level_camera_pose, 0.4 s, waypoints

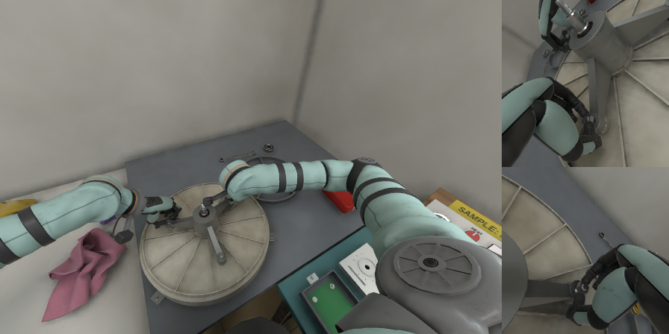R -46 493 386, 1 100 0, -27 1 96, 7, tips 15 23 90, 15 49 92, 5 36 63. L -208 493 295, -1 100 -1, -70 -1 -71, 2, tips 15 -28 89, 15 -49 91, 6 -36 59. Base. Head -30 38. Camera 560, 3 68 73, 100 -5 0
R488623346501600500473501596007t500500500i500500500m500500500 L448623324499600499430499429002t500500500i500500500m500500500 B500500500 E500500

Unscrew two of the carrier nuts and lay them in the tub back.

R488623346501600499408501539000t501510497i502491495m500500497 L448623323500600499511499401000t501493498i502509496m500500496 E499500
